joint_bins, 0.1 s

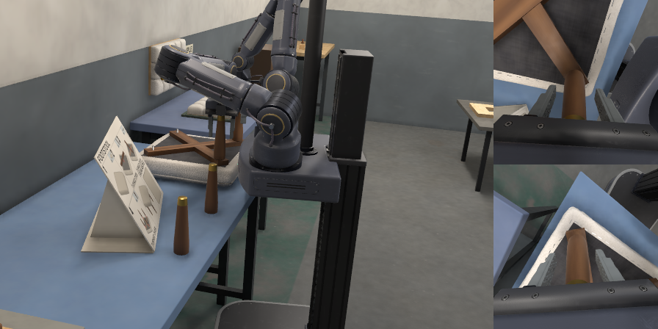R joints 18 -1 -27 137 -28 32 127, 211 -385 180, 0 -1 -100, -49 87 -1, 62. L joints -16 76 64 105 -73 80 -158, 256 -139 180, 0 1 -100, -100 2 0, 62. Torso joints 579. Base. Camera 69 1793 734, 4 -95 -32, -100 -7 6

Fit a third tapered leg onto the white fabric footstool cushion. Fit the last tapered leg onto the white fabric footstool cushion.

126 122 130 127 127 135 129 144 128 125 130 127 131 130 127 143 128 128 128 128
